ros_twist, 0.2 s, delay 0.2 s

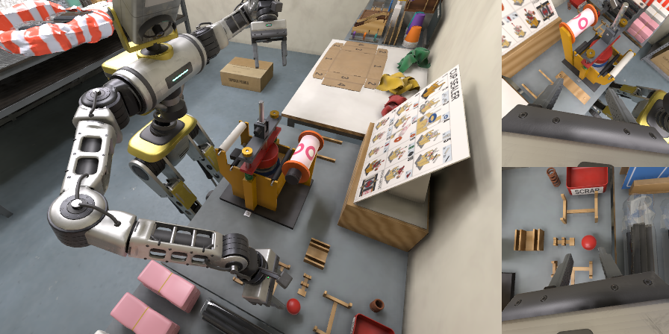R 590 -335 90, 51 9 -85, 20 -98 1, 47. L 312 214 386, 33 -52 -79, -85 -53 0, 79. Base. Camera 624 -506 749, -33 58 -74, 89 45 -5

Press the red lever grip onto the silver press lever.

right_twist: {linear: {x: 0.000, y: 0.000, z: 0.000}, angular: {x: 0.00, y: 0.00, z: 0.00}}
right_gripper: {position: 0.047}
left_twist: {linear: {x: 0.000, y: 0.000, z: 0.000}, angular: {x: 0.00, y: 0.00, z: 0.00}}
left_gripper: {position: 0.079}
cmd_vel: {linear: {x: 0.000, y: 0.000}, angular: {z: 0.00}}
